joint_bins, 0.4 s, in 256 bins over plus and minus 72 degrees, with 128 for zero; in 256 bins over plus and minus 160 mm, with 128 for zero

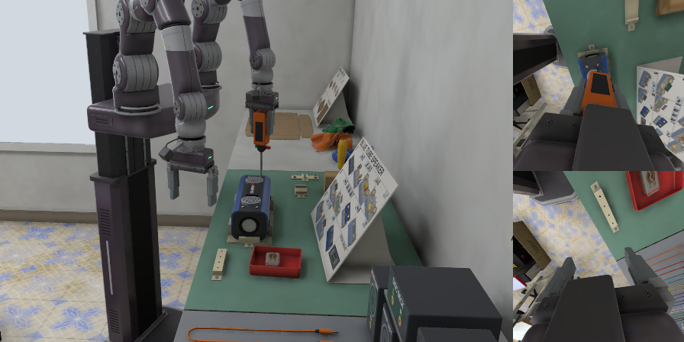R joints 33 15 45 100 0 20 -123, 330 -361 210, 0 0 -100, 100 1 0, 94. L joints -18 13 23 128 -5 16 112, 313 113 263, 0 3 -100, 100 0 0, 46. Torso joints 851. Base. Camera 941 -1402 697, -37 87 -33, 92 40 1

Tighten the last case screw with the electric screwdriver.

128 128 128 128 128 128 128 255 129 129 128 128 130 128 125 98 128 128 128 128
